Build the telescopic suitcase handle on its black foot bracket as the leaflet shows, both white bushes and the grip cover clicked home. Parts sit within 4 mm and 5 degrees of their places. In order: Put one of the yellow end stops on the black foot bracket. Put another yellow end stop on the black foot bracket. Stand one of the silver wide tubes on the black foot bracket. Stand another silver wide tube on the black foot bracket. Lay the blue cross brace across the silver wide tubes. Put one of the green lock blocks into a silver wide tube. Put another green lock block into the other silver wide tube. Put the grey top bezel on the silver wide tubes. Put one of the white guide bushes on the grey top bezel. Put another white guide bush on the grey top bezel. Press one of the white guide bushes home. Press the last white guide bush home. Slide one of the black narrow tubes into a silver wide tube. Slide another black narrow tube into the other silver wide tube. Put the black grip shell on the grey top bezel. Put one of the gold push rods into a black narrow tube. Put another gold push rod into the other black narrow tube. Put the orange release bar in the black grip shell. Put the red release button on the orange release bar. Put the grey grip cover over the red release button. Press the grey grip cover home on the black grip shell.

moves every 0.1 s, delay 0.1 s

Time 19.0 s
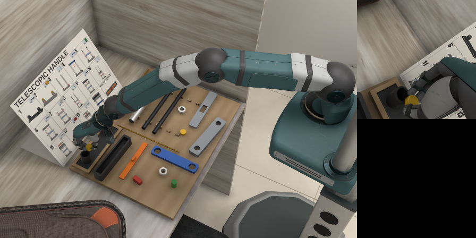C551 R426838491500600499400500509016t514530624i522559626m504562625e526733486

hold
hold
R498501498
R495503495
R492505492
R491507491499499501500t502511497
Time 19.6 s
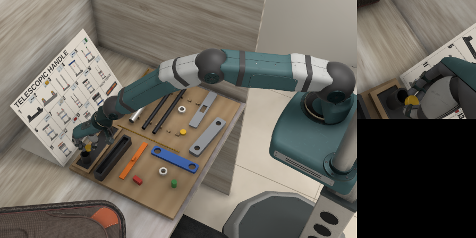C551 R425838490500600499400500509016t514530624i521559626m504561625e526735486

R494507493
R497506496
R498504499
R499504500
hold
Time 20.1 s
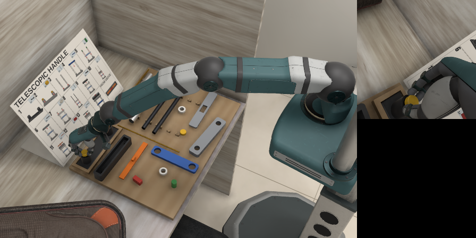C551 R422841487499600498400499508016t515530624i521560626m504561625e525741485

hold
Rt501509497i499494498m500497499
Rt500503499i500498499m500499499
Rt500499500i500501500m500501500
Rt500497500i500503500m500503500
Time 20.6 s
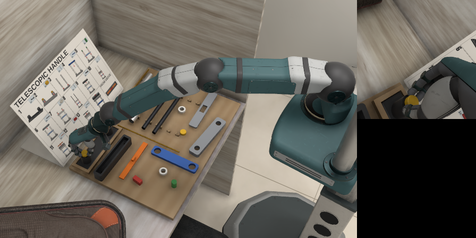C551 R422841487499600498400499508017t515529624i522560626m504561625e525741485

Rt500495500i500505500m500506500
Rt500491500i500513500m500511501
Rt500494500i500510500m500511501
Rt500498500m500506501
Ri500501499m500501500
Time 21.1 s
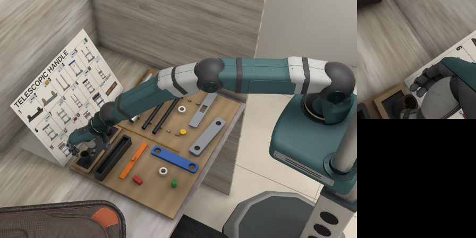C551 R422842487499600498400499508036t515521624i522572626m504572625e525742485

Ri500499500m500498500
R500499500
R500497500m500499500
R501493500t500498500i500503500m500503500
R506490502m500503500
R512488505500501500500
